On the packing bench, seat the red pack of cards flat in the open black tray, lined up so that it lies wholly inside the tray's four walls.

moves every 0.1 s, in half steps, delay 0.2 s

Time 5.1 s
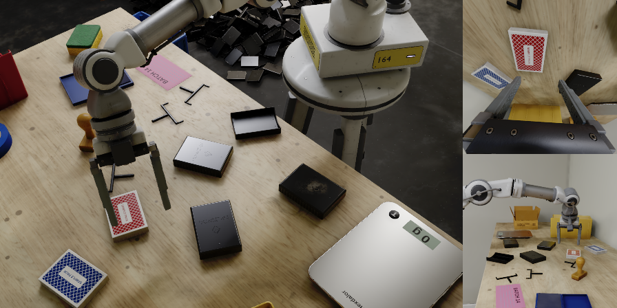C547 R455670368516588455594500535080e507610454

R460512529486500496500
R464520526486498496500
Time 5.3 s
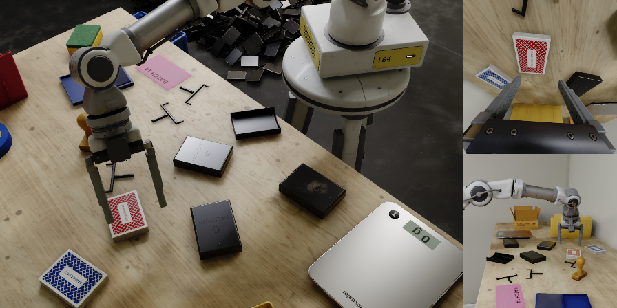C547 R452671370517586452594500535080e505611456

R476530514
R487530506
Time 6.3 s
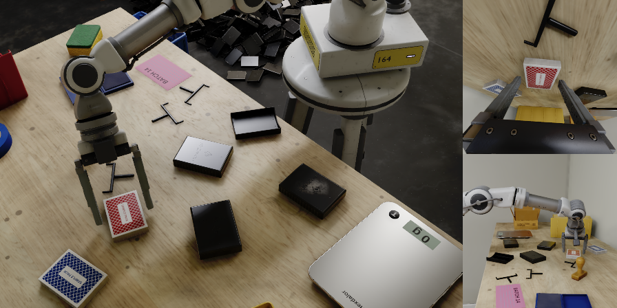C547 R446678373520583447594500535080e500616459

R500500500
hold
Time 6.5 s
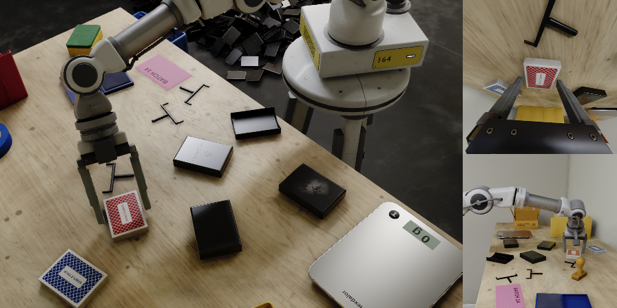C547 R446678373520583447594500535062e500616459

hold
R500500500500500500496
hold
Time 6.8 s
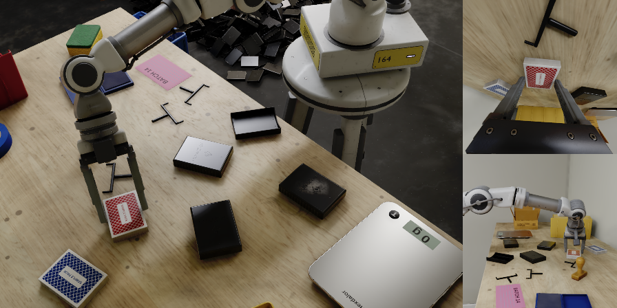C547 R446678373520583447594500535062e500616459

hold
R500492503
R501482507
R504464518500498500500
R511454527500494500500
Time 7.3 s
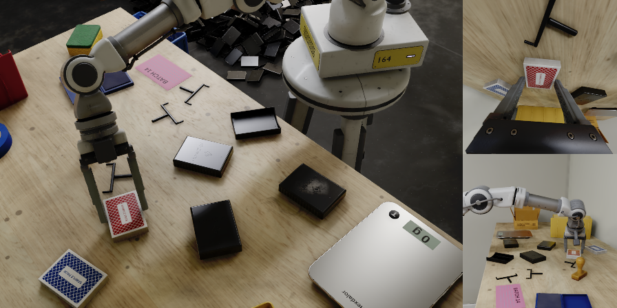C547 R446677373520583447594500535062e501615460

R525446541500482500500
R541450552498472501500
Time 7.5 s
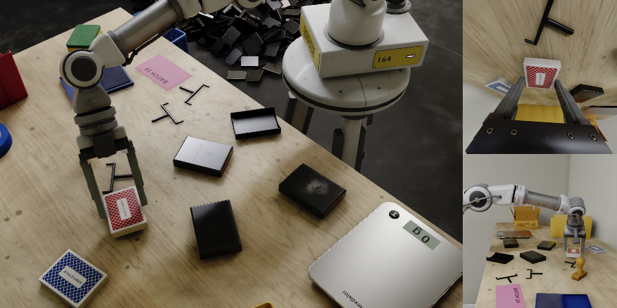C547 R447673375520583448593500536062e501610461

R551460559498464501500
R557470559498462501500
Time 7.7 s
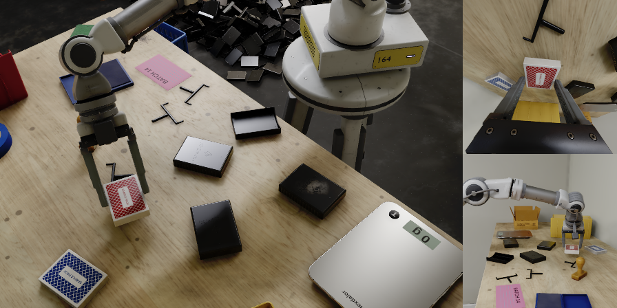C547 R449668379523583449591501542062e502604465

R557480557497460500500
R559484555497460500500
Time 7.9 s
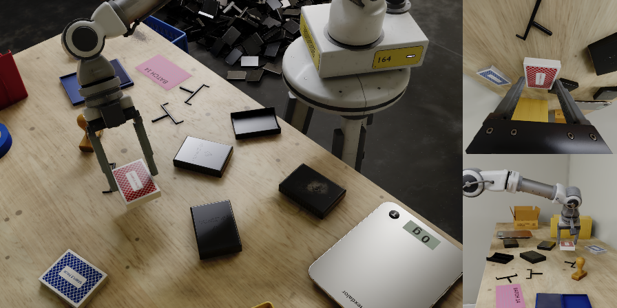C547 R455664385528583451585502553062e504597469

R558488554498460501500
R555490551498460501500
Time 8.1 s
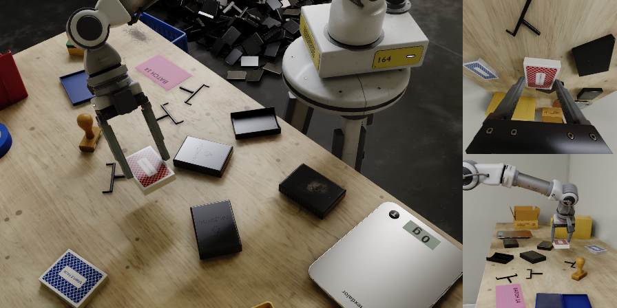C547 R460662390535582454577503564062e505593472

R555492551500460500500
R554494549500460500500
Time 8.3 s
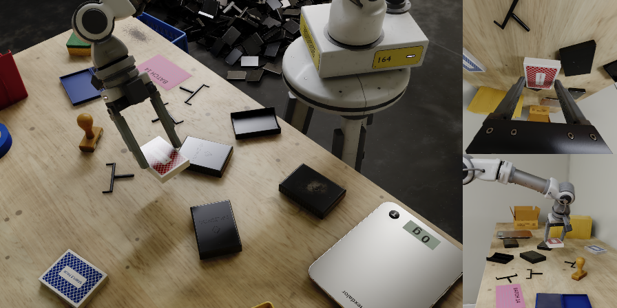C547 R466661396540582459568504573062e506589474

R554496549498462501500
R552496550498462501500
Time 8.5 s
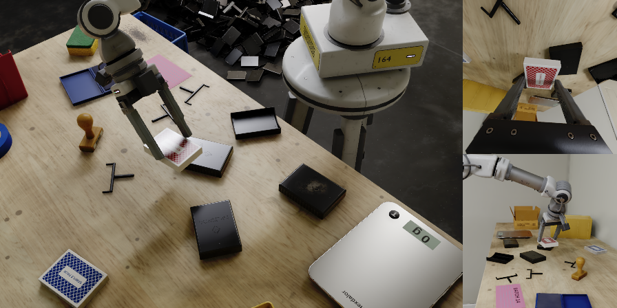C547 R471661400545582465557504582062e507587476

R554498549498460501500
R554498549498460501500
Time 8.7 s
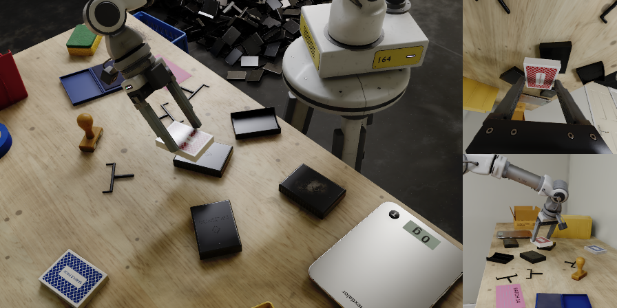C547 R477660405549582470546505589062e509584478

R555500551497460500500
R555500553498462501500
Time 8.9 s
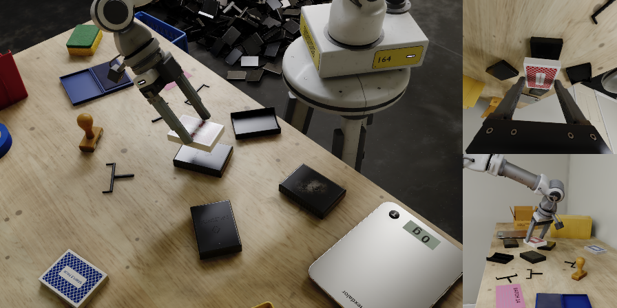C547 R482660410552582476534506594062e511581479

R559504555498460501500
R563504554498460501500
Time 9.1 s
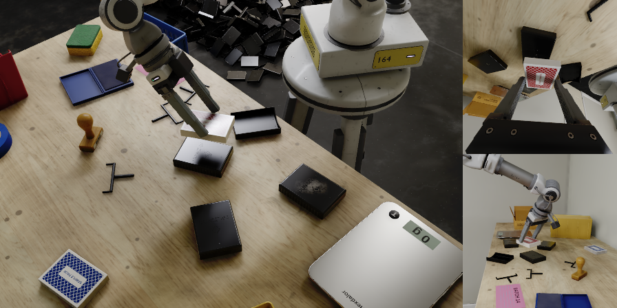C547 R487660415555582482521507597062e513579481

R562512556498462501500
R562518553498466501500
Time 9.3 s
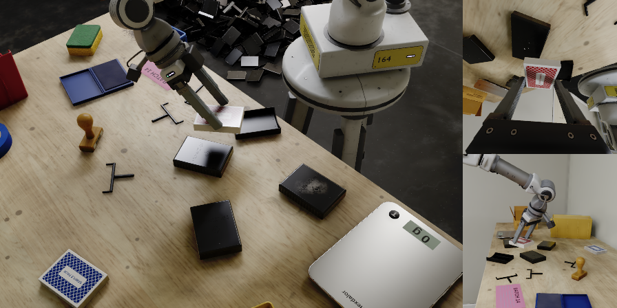C547 R495661422556582491504508600062e515575483

R553528545500474500500
R543532532500482500500
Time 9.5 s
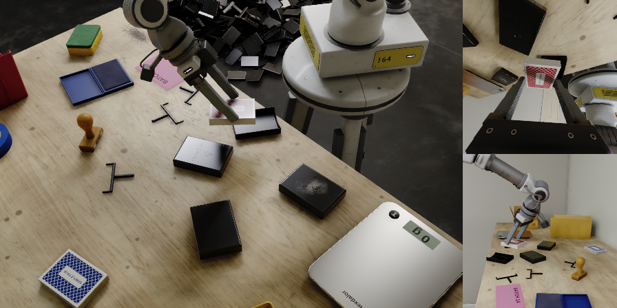C547 R500662426556583496495509599062e518572485

R528532519
R517524509
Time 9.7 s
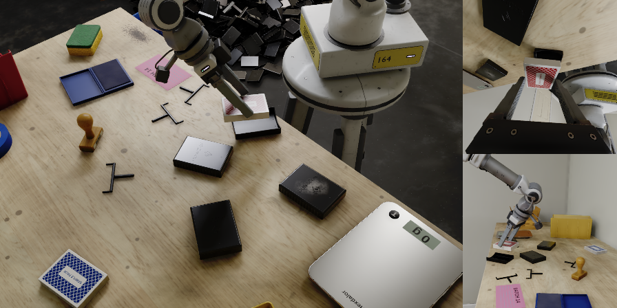C547 R506666431556583501485509599062e520571485

hold
hold
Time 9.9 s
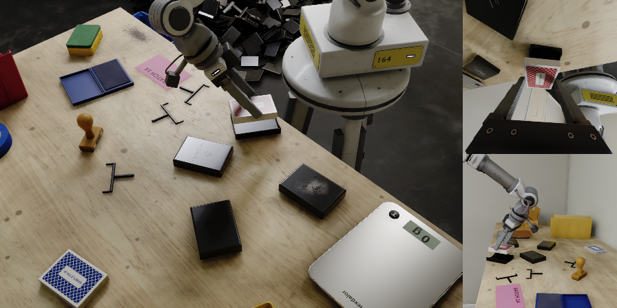C547 R508668432556583502484509598062e520571486

R499500498
hold
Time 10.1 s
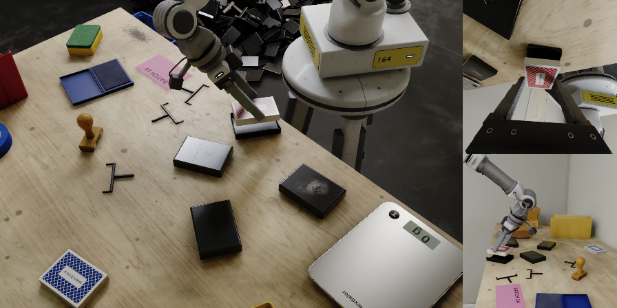C547 R508669432556583502484509598062e520571486

hold
R500502500
R500506500
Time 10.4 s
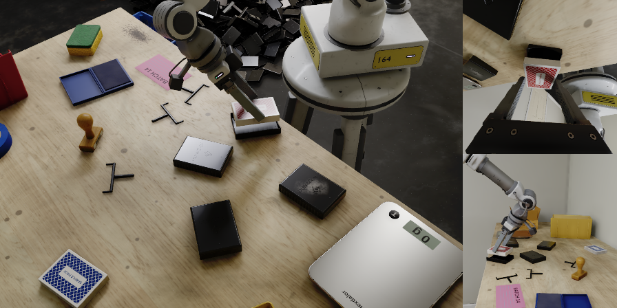C547 R508669432556583502484509598062e520571485

R500510500
R500510500
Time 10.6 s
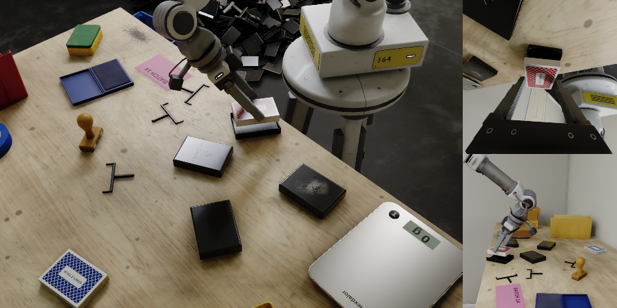C547 R508669432556583502484509598062e519571485

R503510500
R503510500
